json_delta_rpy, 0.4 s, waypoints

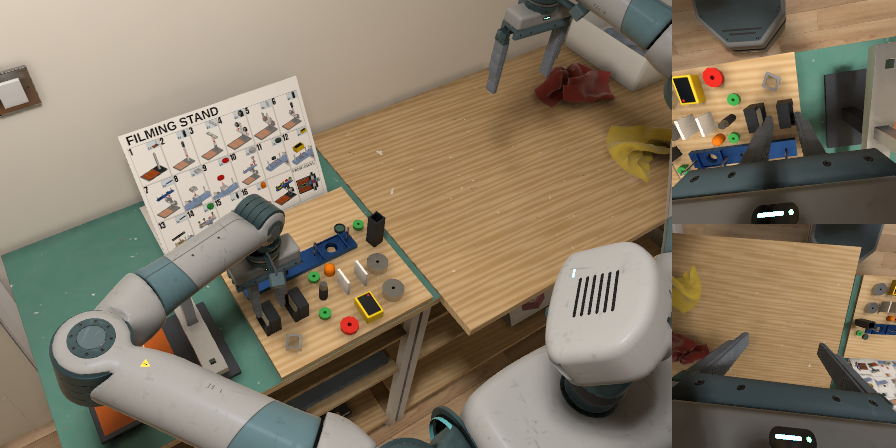R 682 -399 348, 0 0 -100, 0 100 0, 128. L 551 240 88, 0 0 -100, -9 100 0, 40. Camera -92 431 1123, 57 -30 -76, -44 -90 2

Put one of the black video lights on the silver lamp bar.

{"right": {"position": {"x": 0.1, "y": 0.2, "z": 0.1}, "rotation": {"roll": -0.1, "pitch": 0.0, "yaw": 0.1}}, "left": {"position": {"x": 0.1, "y": 0.7, "z": -38.0}, "rotation": {"roll": 0.0, "pitch": 0.1, "yaw": 0.5}}}
